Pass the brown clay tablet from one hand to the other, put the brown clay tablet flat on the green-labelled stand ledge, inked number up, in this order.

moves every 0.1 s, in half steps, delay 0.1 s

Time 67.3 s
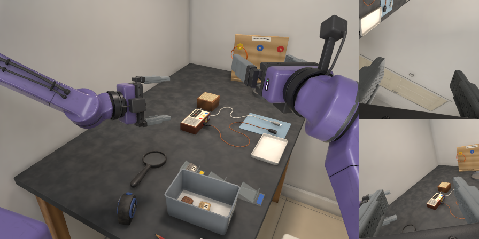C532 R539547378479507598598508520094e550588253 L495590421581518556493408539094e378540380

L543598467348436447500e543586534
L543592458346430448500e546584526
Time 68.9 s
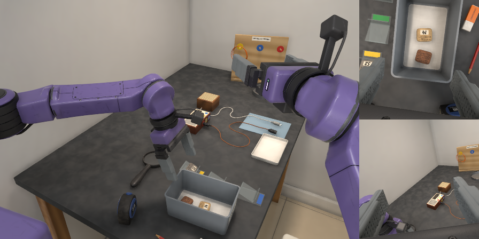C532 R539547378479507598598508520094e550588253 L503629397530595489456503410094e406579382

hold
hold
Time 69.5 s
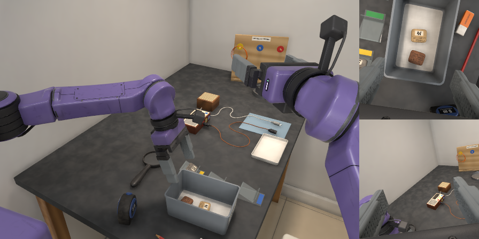C532 R539547378479507598598508520094e550588253 L503629396529595486458500409065e406579381

L504524498499500498486
L504530498
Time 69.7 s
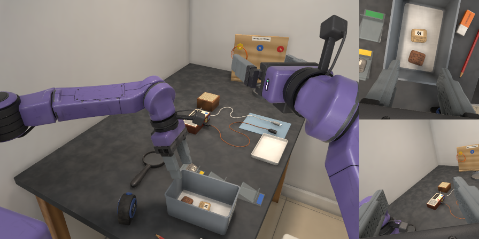C532 R539547378479507598598508520094e550588253 L504631396529595486458500409051e407580381

L504534498
L504534498
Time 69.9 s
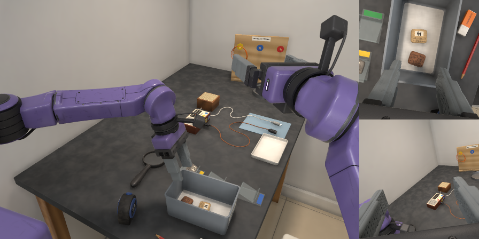C532 R539547378479507598598508520094e550588253 L504633396530594486458500409051e407581381

L506536498
L505542496
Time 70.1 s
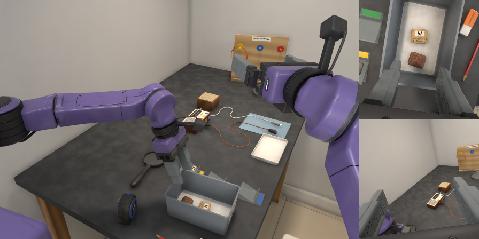C532 R539547378479507598598508520094e550588253 L504635396530594486458500409051e407582381

L507552497
L509564496
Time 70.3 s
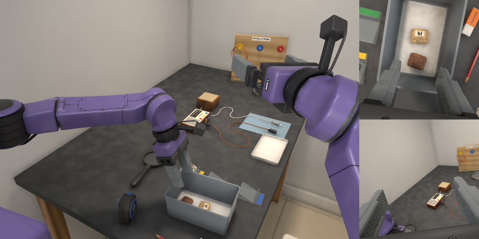C532 R539547378479507598598508520094e550588253 L505638395530594486458500409051e407583381

L512578493
L513584495
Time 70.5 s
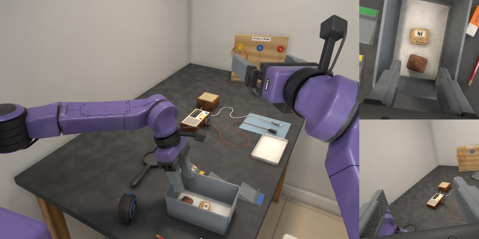C532 R539547378479507598598508520094e550588253 L506644395530594486458500409051e409587379

L512584493
L511572495
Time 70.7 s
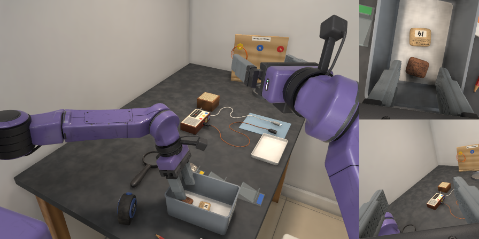C532 R539547378479507598598508520094e550588253 L506649395530594486458500409051e410589378

L509558496502498499500
L506540498
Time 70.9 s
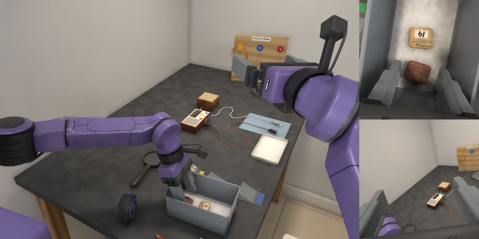C532 R539547378479507598598508520094e550588253 L507655394530594486458499409051e411592376

L504526498
hold
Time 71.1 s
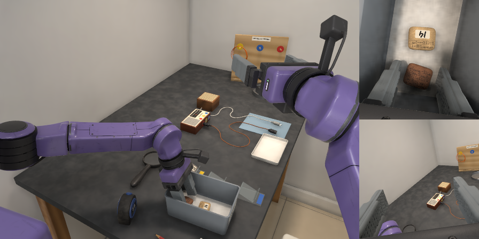C532 R539547378479507598598508520094e550588253 L508658394530594486459500409051e412594375

hold
L500502500
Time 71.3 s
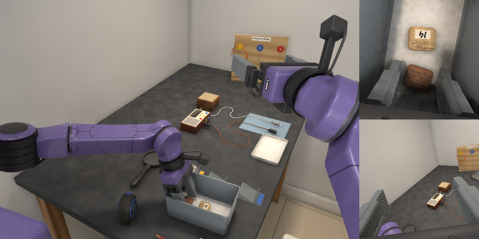C532 R539547378479507598598508520094e550588253 L508659394530594487459500409051e413594375

hold
L500500500500500500460
L500500500500500500460
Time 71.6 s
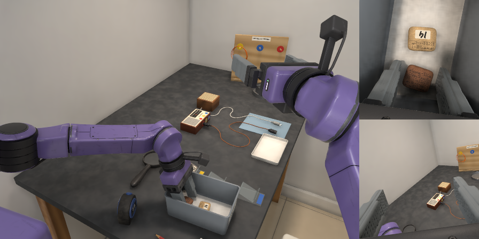C532 R539547378479507598598508520094e550588253 L508660394530594487459500409051e413594375

L500500500500500500460
hold
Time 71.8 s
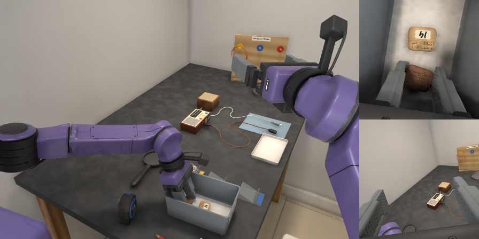C532 R539547378479507598598508520094e550588253 L508660394530594487459500409038e413594374

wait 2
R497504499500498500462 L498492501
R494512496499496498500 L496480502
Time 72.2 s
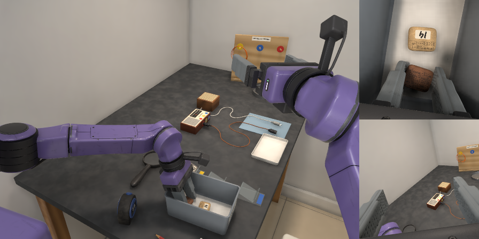C532 R539547378479507598598508520094e550588253 L508660394530594487459500409038e413594374

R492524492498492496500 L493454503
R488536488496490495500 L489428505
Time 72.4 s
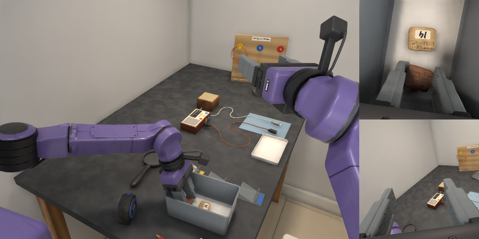C532 R539548378478507597597507521056e550589253 L508658394530594487459500409038e412593376

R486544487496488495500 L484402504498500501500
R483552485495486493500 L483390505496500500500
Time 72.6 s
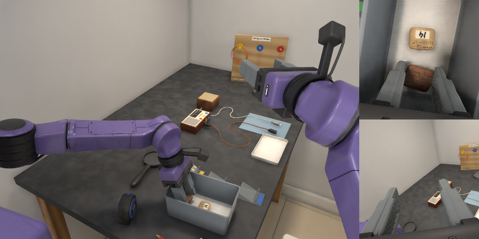C532 R539550377477508597597507523056e549589252 L507655394530594487459500409039e411592377

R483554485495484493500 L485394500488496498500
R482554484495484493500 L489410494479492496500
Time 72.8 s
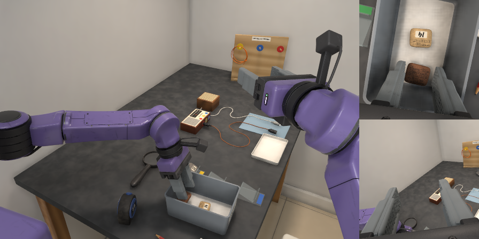C532 R537554376474509596596506526056e549591251 L506647395530594487459500409039e409588379

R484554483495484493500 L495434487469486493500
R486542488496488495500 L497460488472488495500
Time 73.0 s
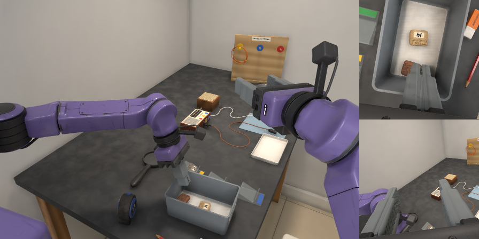C532 R536558375470511595595504530056e548593250 L505639395531594484460497408000e407585380

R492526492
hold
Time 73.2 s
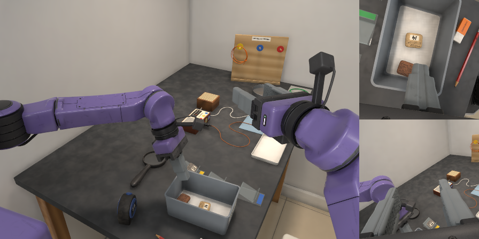C532 R535562374467512593594503533056e547595249 L505635394534591477464490407000e406584381

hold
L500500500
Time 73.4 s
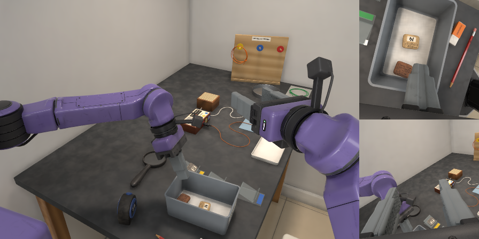C532 R535563373465513593594503535056e547596249 L505634393535590474465487407000e406584381

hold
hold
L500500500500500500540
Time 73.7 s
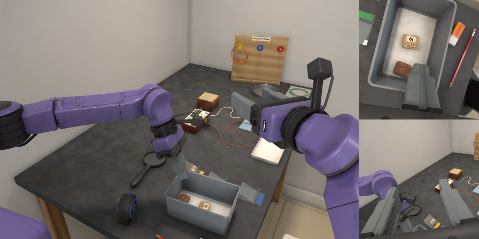C532 R535563373465513593594503535056e547596249 L505634393535590474465486407000e406585381

L500502500503500501540
L499504503506502504536
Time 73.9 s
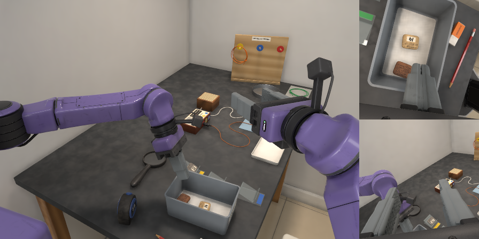C532 R535563373465513593594503535056e547596249 L505634393535590474465486407015e406585381

L500508504514504507500
L501512508519506509500
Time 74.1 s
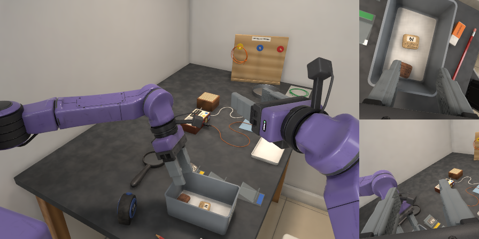C532 R535563373465513593594503535056e547596249 L505634393534590475465487407051e406584381

L504516509523506512500
L504518509525506513500
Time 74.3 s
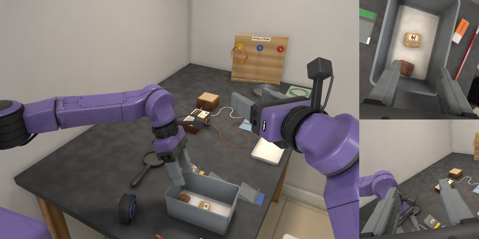C532 R535563373465513593594503535056e547596249 L505635394531593479464491407051e408583380

L503518512528506514500
L503518512528506514500
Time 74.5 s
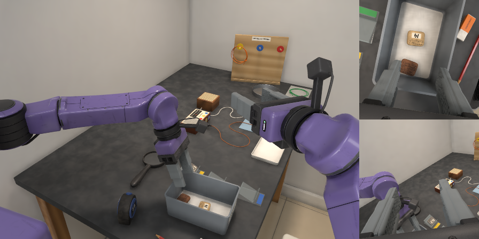C532 R535563373465513593594503535056e547596249 L505636394528594483463495407051e409583379

L503526512525506513500
L503536507521506513500
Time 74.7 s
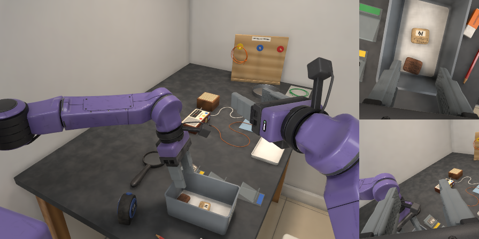C532 R535563373465513593594503535056e547596249 L506638396524597491461501408051e412581377

L502554506515504509500
L502570504
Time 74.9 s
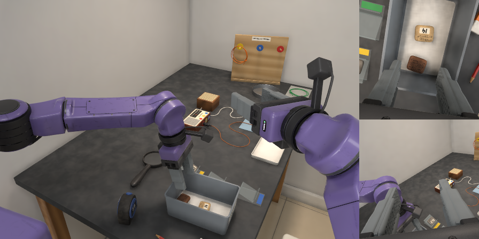C532 R535563373465513593594503535056e547596249 L506640396521598495460504408051e414581376

L501582502505502502500
L499584503
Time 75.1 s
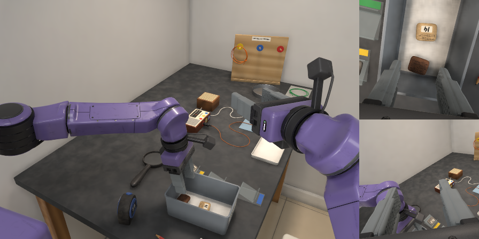C532 R535563373465513593594503535056e547596249 L506645396519598498459506409051e415583374

L500574500
L500560500
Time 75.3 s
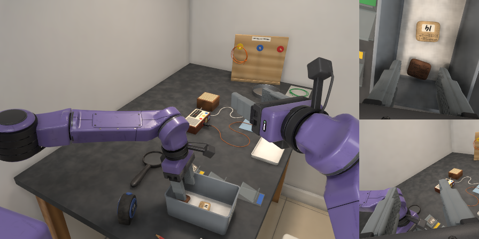C532 R535563373465513593594503535056e547596249 L506651397519598499459506409051e416587373

L499542498
L498526501
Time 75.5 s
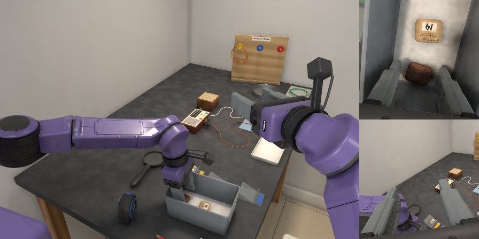C532 R535563373465513593594503535056e547596249 L506656397519598499458507409051e417589372

L498514501
hold
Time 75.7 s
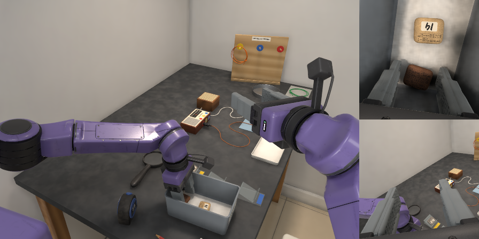C532 R535563373465513593594503535056e547596249 L506659397519598499458507409051e417591372

hold
L500500500
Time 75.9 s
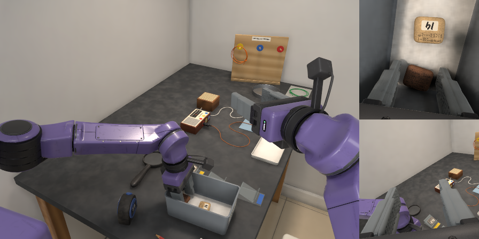C532 R535563373465513593594503535056e547596249 L506660397519598499458507409051e417591372

L500500500500500500460
L500500500500500500460
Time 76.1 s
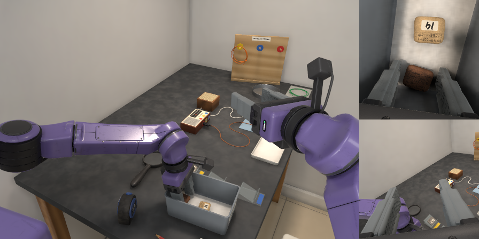C532 R535563373465513593594503535056e547596249 L506660397519598499458507409051e417591372

L500500500500500500460
hold
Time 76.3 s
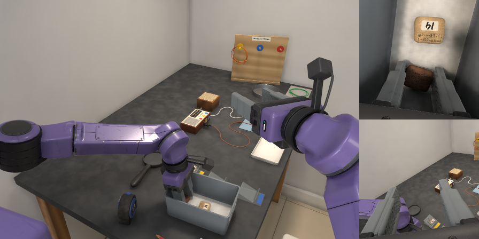C532 R535563373465513593594503535056e547596249 L506660397519598499458507409038e417591371

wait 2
R497504499 L500492500
R497508497499498498500 L500480500
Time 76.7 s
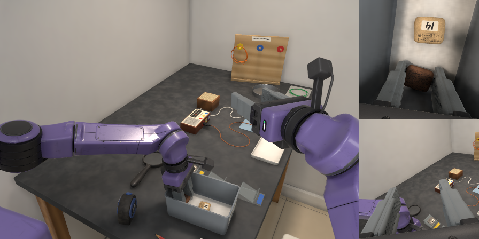C532 R535563373465513593594503535056e547596249 L506660397519598499458507409038e417591371

R494516496498494496500 L500454500
R491524493498490494500 L497430499
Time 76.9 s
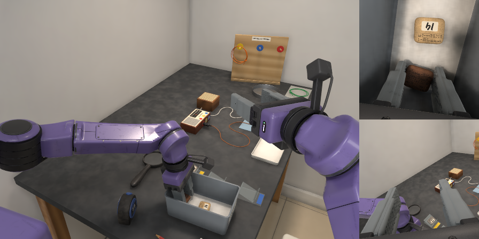C532 R535564373465514593594502535056e547596249 L506659397519598499458507409038e417591372

R488530492497488493500 L497404499
R487534490497488493500 L499390498497498499500
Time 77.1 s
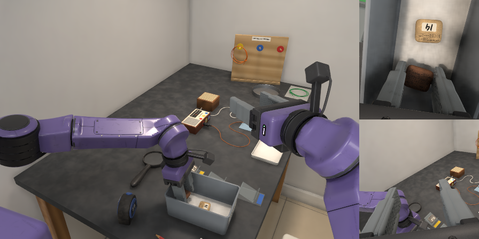C532 R534566372462515591592501538056e546597248 L506652397519598499458507409038e416587374

R487536490496488491500 L500392494490494498500
R486536488496488491500 L500408489481492497500
